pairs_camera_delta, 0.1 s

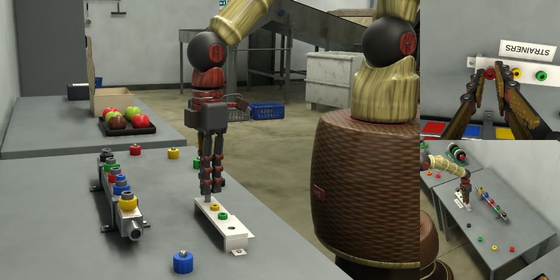R -5 92 1097, 0 97 24, 46 21 -87, 17. Camera 1242, 0 -97 -23

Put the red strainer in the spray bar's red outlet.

position x=-7 y=-32 z=-7 rotation rx=+0.0 ry=+0.0 rz=-0.1 grip=-6
